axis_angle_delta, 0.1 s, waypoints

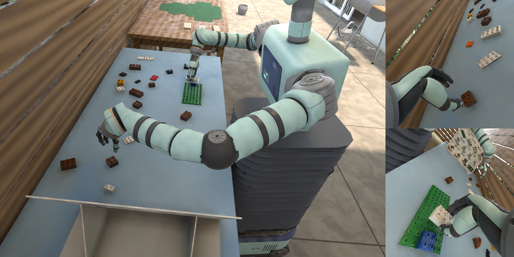R 341 -379 809, 0 0 -100, 42 91 0, 26, tips 12 20 104, 18 59 105, 3 59 105. L 662 134 828, 0 0 -100, -71 70 0, 40, tips 13 -13 104, 18 -66 105, 3 -66 105. Base. Camera 485 764 1448, -11 -75 -65, -99 8 9

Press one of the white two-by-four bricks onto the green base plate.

right position: -0.1 1.0 -0.4; rotation: 0.01 0.01 1.00 8.8; gripper: 1.2; thumb: 0.3 2.4 -0.8; index: -0.1 -1.6 -0.6; middle: 0.0 -0.9 -0.3
left position: 0.0 0.0 0.0; rotation: -0.25 0.45 0.86 0.3; gripper: 4.0; thumb: 0.0 0.0 0.0
base: 0.0 0.0 0.0
